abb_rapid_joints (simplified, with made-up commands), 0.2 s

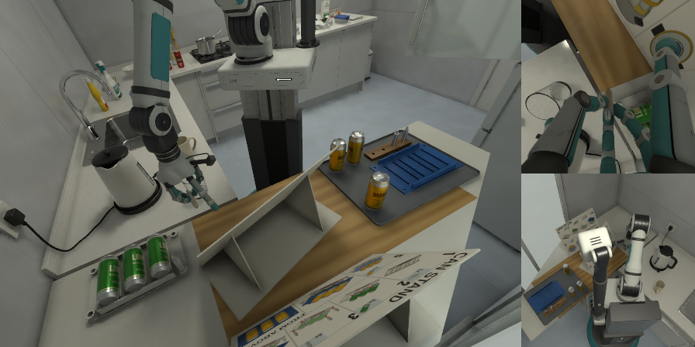R joints 10 40 107 1 33 27, 562 -85 155, -1 1 -100, 79 -61 -1, 9, tips 0 -12 145, 100 -32 140, 7 10 146, -7 11 146, -95 -31 143. Torso joints 871. Camera 942 301 637, -69 -28 -67, -26 96 -13
MoveAbsJ [9.9,39.7,107.2,0.8,33.5,26.9], v10, fine, tool0;
g_MoveTo 9.1;
Set_thumb [0.0,-12.0,145.1];
Set_index [100.2,-32.4,139.9];
Set_middle [7.4,10.5,145.6];
Set_ring [-7.3,10.5,145.8];
Set_little [-94.7,-30.7,143.4];
Set_torso [870.9];

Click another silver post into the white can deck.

MoveAbsJ [13.4,46.2,98.5,0.0,35.3,26.0], v300, fine, tool0;
g_MoveTo 19.8;
Set_thumb [0.0,18.5,119.5];
Set_index [100.1,-32.2,140.2];
Set_middle [-10.1,-13.9,122.6];
Set_ring [10.7,-15.4,121.8];
Set_little [-99.3,-32.1,139.5];
